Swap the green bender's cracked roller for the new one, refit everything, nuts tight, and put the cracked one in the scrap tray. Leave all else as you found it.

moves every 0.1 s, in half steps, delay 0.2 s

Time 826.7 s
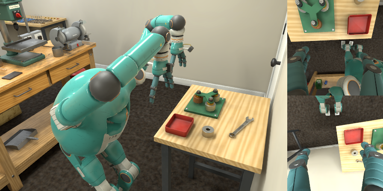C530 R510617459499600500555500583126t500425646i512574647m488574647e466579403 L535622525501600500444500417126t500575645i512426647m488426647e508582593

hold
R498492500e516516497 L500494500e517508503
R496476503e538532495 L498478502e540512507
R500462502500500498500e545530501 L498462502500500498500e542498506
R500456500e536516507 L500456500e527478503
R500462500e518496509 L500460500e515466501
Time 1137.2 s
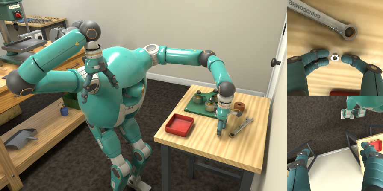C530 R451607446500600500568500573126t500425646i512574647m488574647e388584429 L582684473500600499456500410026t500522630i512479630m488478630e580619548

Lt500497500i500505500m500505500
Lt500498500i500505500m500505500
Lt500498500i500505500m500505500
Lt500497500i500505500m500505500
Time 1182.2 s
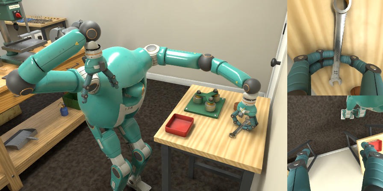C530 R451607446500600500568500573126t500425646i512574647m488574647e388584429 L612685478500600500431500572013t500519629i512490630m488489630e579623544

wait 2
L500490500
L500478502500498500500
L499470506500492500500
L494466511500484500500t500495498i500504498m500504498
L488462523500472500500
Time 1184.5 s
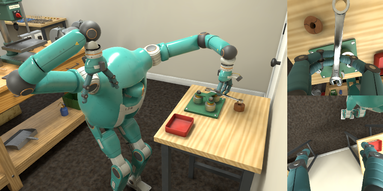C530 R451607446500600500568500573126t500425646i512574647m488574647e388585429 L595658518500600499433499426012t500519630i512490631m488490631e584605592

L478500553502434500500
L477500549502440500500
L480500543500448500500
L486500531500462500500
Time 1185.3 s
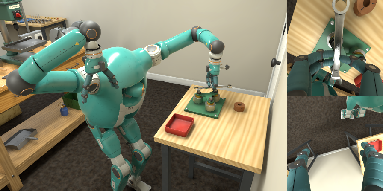C530 R451607446500600500568500573126t500425646i512574647m488574647e388585429 L586658537499600499506500400012t500519630i512490631m488490631e576601612

L500500500500500500500
hold
hold
L502506500500502502500
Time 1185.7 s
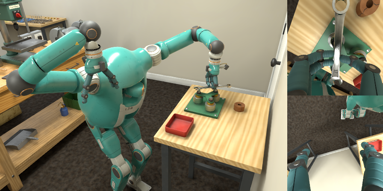C530 R451607446500600500568500573126t500425646i512574647m488574647e388585429 L586658537499600500508500400012t500519630i512490631m488490631e576601612

L502512500499504504500
L502514500499504504500
L500512500
L500510500
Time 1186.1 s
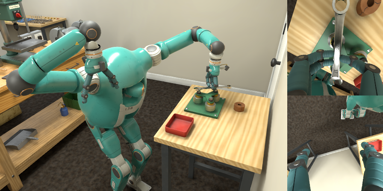C530 R451607446500600500568500573126t500425646i512574647m488574647e388585429 L586659537497600500507500400012t500519630i512490631m488490631e576602612

L500506500
L500504500
hold
L500502500
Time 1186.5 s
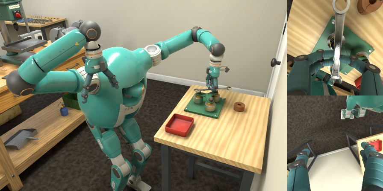C530 R451607446500600500568500573126t500425646i512574647m488574647e388585429 L586661538497600500506500400012t500519630i512490630m488490631e576602612

hold
Li500505499
Lt500500504i500500502m500499502
Lt500517515i500477517m500477516
Lt500542518i500460520m500460519
Lt500548511i500443512m500443512
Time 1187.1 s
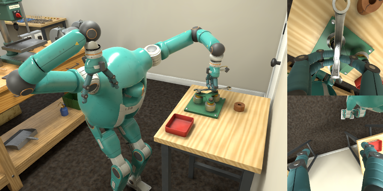C530 R451607446500600500568500573126t500425646i512574647m488574647e388585429 L586661537497600499506500400012t500519632i512490632m488489632e576602612

Lt500537502i500455501m500456501
Lt500520497
L500500500t500509498i500489497m500489497
Lt500505499
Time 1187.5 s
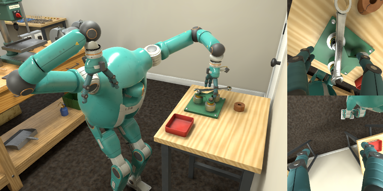C530 R451607446500600500568500573126t500425646i512574647m488574647e388585429 L586662537497600500506500400118t500568647i512433649m488433648e576602612

hold
Lt500502500
L500498500t500495500i500504500m500505500
L500486500t500488500i500512500m500512500
L500468500m500512500
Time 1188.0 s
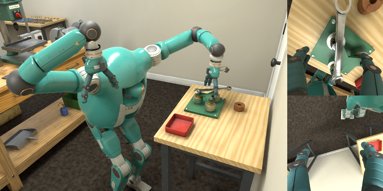C530 R451607446500600500568500573126t500425646i512574647m488574647e388585429 L586662537497600500506500400126t500576646i512427647m488426646e576602612

L500446500t500490499i500510499m500511499
L498430500t500493500i500510500m500511500e497480494
L498422500t500494500i500511500m500512500
L500424500500502502500t500494500i500512500m500513500
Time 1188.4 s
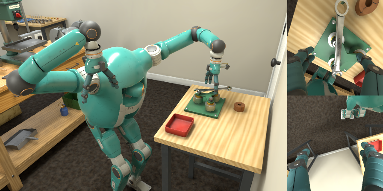C530 R451607446500600500568500573126t500425646i512574647m488574647e388585429 L586655538497600500506500400107t500563646i512439647m488439647e576601612

L500442500t500494500i500511500m500512500
L500460498t500493500i500511500m500512500
L500480498t500492500i500512500m500512500
L500494500t500491500i500512500m500512500
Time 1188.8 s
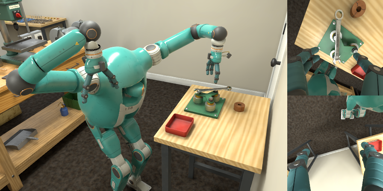C530 R451607446500600500568500573126t500425646i512574647m488574647e388584429 L586640538496600500505500400085t500555646i512452647m488454646e576598610

Lt500491500i500512500m500512500
Lt500491500i500512500m500512500
Lt500491500i500512500m500511500
Lt500489500i500506500m500505500
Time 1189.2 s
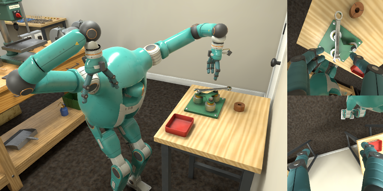C530 R451607446500600500568500573126t500425646i512574647m488574647e388584429 L586637537496600500505500400062t500546646i512466647m488468647e576597609

Lt500488500i500506500m500505500
Lt500487500
Lt500497500i500502500m500501500
L502502500500498498500t500496498i500505499m500504499
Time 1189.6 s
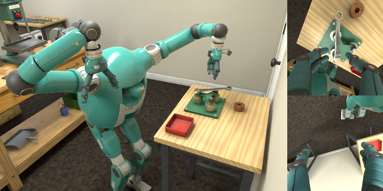C530 R451607446500600500568500573126t500425646i512574647m488574647e388584429 L586637537496600500505500400040t500533646i512476647m488477647e576597609

L506504497497496496500t500497499i500501500m500501500
L511508492493494495500t500494499i500503499m500503499
L516512489491490494500t500492499i500504499m500504499
L523516483488488490500t500500501i500499500m500499500
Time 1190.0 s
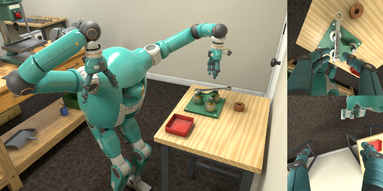C530 R451607446500600500568500573126t500425646i512574647m488574647e388584429 L587637537497600499506499400029t500526645i512480646m488480646e576597610

L531518480484484489500t500500501
L539520478481482485500m500497501
L544520477476480482500
L548520474474480481500
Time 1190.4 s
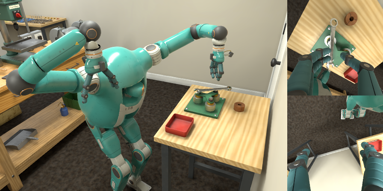C530 R451607446500600500568500573126t500425646i512574647m488574647e388584429 L592641533504599490515489402025t500523645i512481646m488481646e575598612

L552516474472480479500
L554512473467480478500
L556508475465482478500
L553504478463486479500
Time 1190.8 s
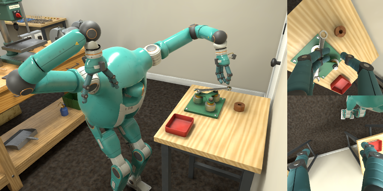C530 R451607446500600500568500573126t500425646i512574647m488574647e388584429 L602644527520594473526468409026t500522646i512479646m488479647e574599616

L547498479461490477500
L539490478459494477500
L529486480459498479500
L519484484460502483500
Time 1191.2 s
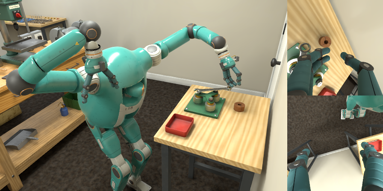C530 R451607446500600500568500573126t500425646i512574647m488574647e388584429 L614645522538579452528441425026t500522646i512479646m488479647e570599622

L508484490460508485500
L500482498463512487500e474498532
L493484505465512488500
L489484514466514492500
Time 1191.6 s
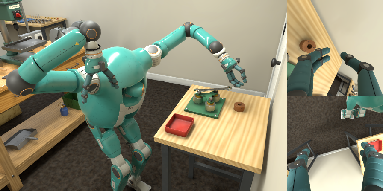C530 R451607446500600500568500573126t500425646i512574647m488574647e388584429 L618641517545556430518418446026t500522646i512479646m488479647e565598628

L488492531473514495500
L492494542477512494500
L492498553479510496500e463492530
L493500558481510498500e463492528
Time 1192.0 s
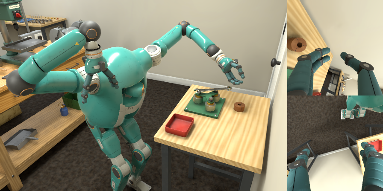C530 R451607446500600500568500573126t500425646i512574647m488574647e388585429 L616638521540535415509407465026t500522646i512479646m488479647e558597634

L492500563484508499500e462492526
L492504565485506499500e464492523
L492502563489506498500e465494521
L491502559491504498500
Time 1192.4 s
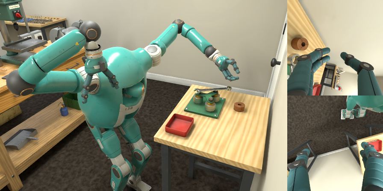C530 R451607446499600500568500573126t500425646i512574647m488574647e388585429 L614637533534522409505402478026t500522646i512479646m488479647e550595640

L490502553492504500500
L490502543494504499500
L492502532496502501500
L494500523496500501500
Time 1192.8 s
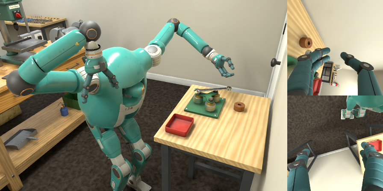C530 R451607446500600500568500573126t500425646i512574647m488574647e388585429 L611637546531515406504401486026t500522646i512479646m488479647e543594644

L496500513
hold
hold
hold
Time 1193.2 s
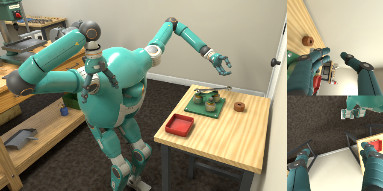C530 R451607446500600500568500573126t500425646i512574647m488574647e388585429 L610638551530512405504401489026t500522646i512479646m488479647e540593645

L502508500500504500500
L502516500502508500500
L502524498502510500500
L502530498502512500500
L502538498500516500500e536516485
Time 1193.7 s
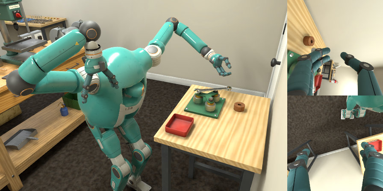C530 R451607446500600500568500573126t500425646i512574647m488574647e388585429 L610639551528513405504401488026t500522646i512479646m488479647e542593644

L501540496500516500500e537518483
L501538496500516500500e537516481
L501540496500516500500
L503542493500514500500
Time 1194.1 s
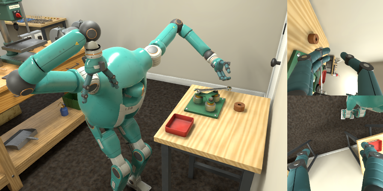C530 R451607446500600500568500573126t500425646i512574647m488574647e388585429 L610647551517513402502401487026t500522646i512479646m488479647e549595641

L502546491500510500500
L502542489500506500500
L500534490
L499518494
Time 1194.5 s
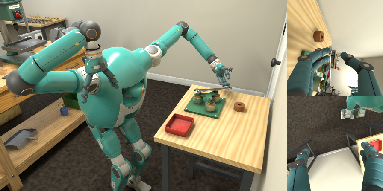C530 R451607446500600500568500573126t500425646i512574647m488574647e388585429 L610656550507513401501401487026t500522646i512479646m488479647e558599636

L500506498
hold
hold
L498500490
L498500478
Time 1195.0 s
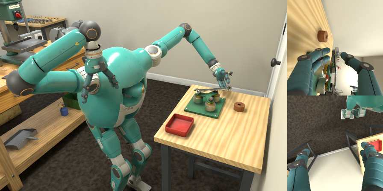C530 R451607446500600500568500573126t500425646i512574647m488574647e388585429 L610661548506512401501401488026t500522646i512479646m488479647e561601634

L496500470
L496502470
L496502470500502500500
L495500474
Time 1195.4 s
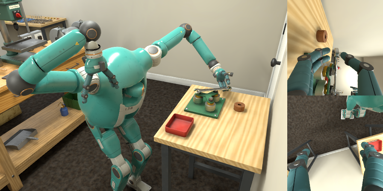C530 R451607446500600500568500573126t500425646i512574647m488574647e388585429 L610661544506513401501401487026t500522646i512479646m488479647e562601633

L497500484
hold
hold
hold
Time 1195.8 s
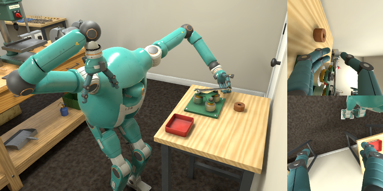C530 R451607446500600500568500573126t500425646i512574647m488574647e388585429 L609661539505513401501401487026t500522646i512479646m488479647e563602631

Lt500495500i500504500m500505500
hold
Lt500494500i500505500m500505500
Lt500494500i500505500m500505500
Lt500495500i500505500m500505500
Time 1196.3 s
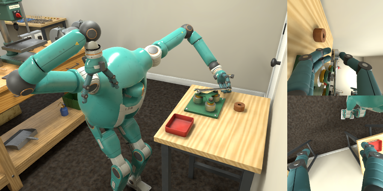C530 R451607446500600500568500573126t500425646i512574647m488574647e388585429 L609661539505513401501401487019t500518646i512482646m488483647e563602631

Lt500495500i500505500m500505500
Lt500495500i500505500m500505500
Lt500494500i500505500m500505500
Lt500499500i500505500m500505500
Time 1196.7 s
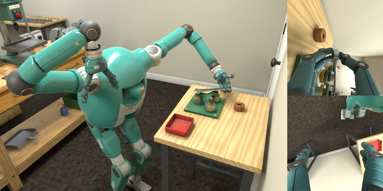C530 R451607446500600500568500573126t500425646i512574647m488574647e388585429 L609661539505513401501401488007t500513646i512488647m488488647e563602631

Lt500493497i500505498m500505498
Lt500481490i500514493m500514493
Lt500471482i500521488m500522488
Lt500472481i500523487m500524486
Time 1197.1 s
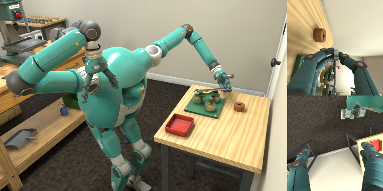C530 R451607446500600500568500573126t500425646i512574647m488574647e388585429 L609661539505513401501401487003t500510646i512490647m488491647e563602631

Lt500474484i500523488m500523487
Lm500524487
Lt500473483i500524487m500525486
hold
L500496500
L500488500
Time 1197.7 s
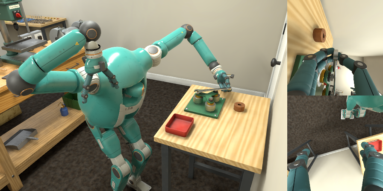C530 R451607446500600500568500573126t500425646i512574647m488574647e388585429 L609661539505513401501401488000t500507644i512491646m488492646e563602631

L500474500
L500456502t500476486i500522489m500523488
L500450500498500500500t500473483i500524487m500525486
L500456500
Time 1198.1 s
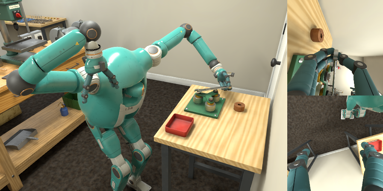C530 R451607446499600500568500573126t500425646i512574647m488574647e388585429 L609657539506513401501401487000t500507644i512491646m488491646e562601632

L500472500
L500488500
hold
L500500500
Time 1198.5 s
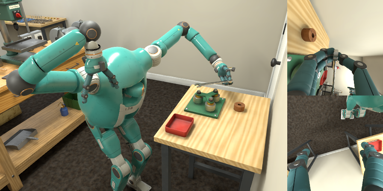C530 R451607446500600500568500573126t500425646i512574647m488574647e388585429 L609649539505512401500401488000t500507644i512491646m488491647e558598635

hold
B499499501
B496495503
B492490505
B488485508
Lt500474484m500526485 B483480511
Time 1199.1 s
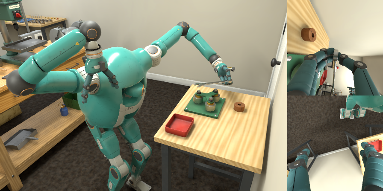C530 R451607446499600500568500574126t500425646i512574647m488574647e387585429 L608650540506512401501401488000t500507644i512491646m488491647e557598635

B480476514
B477472517
B474469518
B472466519
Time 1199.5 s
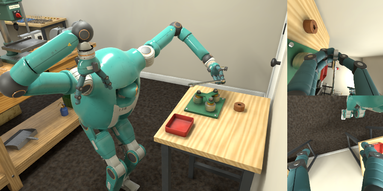C530 R443607445499600500565500576126t500425646i512574647m488574647e381585425 L598649543509512401501401488000t500507644i512491646m488491647e543598637

B471464521
B470463522
B469463521
B470463521
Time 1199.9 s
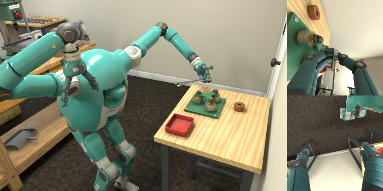C530 R430607442499600500561500580126t500425646i512574647m488574647e369585419 L579649549515512402501401488000t500507644i512491646m488491647e519598640

B471464521
B472466520
B474468518
B477472516
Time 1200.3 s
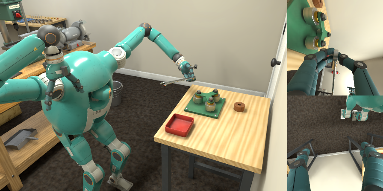C530 R417607438500600500555500583126t500425646i512574647m488574647e357585411 L558649554521512403502401488000t500507644i512491646m488491647e493598641

B480476514
B484480512
B487485509
B491490506
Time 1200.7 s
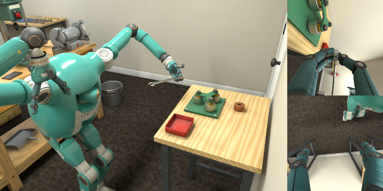C530 R406607434500600500551500586126t500425646i512574647m488574647e348585404 L541649557526512404503401488000t500507644i512491646m488491647e472598641

B496495503
Lt500475485i500525486m500527484
hold
hold
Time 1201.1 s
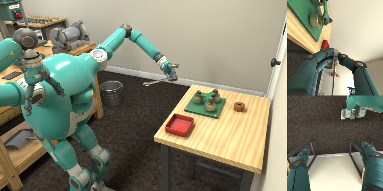C530 R402607432500600500549500587126t500425646i512574647m488574647e345585401 L535649558528512405503401488000t500507644i512491646m488491647e464598640

hold
hold
hold
hold
